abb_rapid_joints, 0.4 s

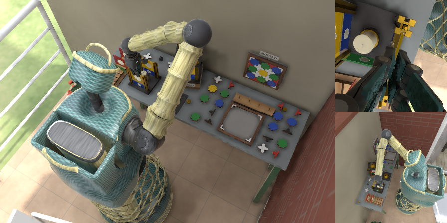R joints 137 10 60 128 -57 -52 7, 446 105 157, 1 -1 -100, -100 5 -1, 3. Torso joints 616. Base. Camera -401 -694 1678, 40 29 -87, 49 -87 -6
MoveAbsJ [137.0,10.2,60.2,128.0,-57.3,-52.0,6.5], vmax, fine, tool0;
g_MoveTo 3.1;
Set_torso [616.3];
Set_base [0.0,0.0,0.0];

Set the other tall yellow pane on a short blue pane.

MoveAbsJ [137.0,10.3,60.1,128.1,-57.4,-51.8,6.5], vmax, fine, tool0;
g_MoveTo 18.5;
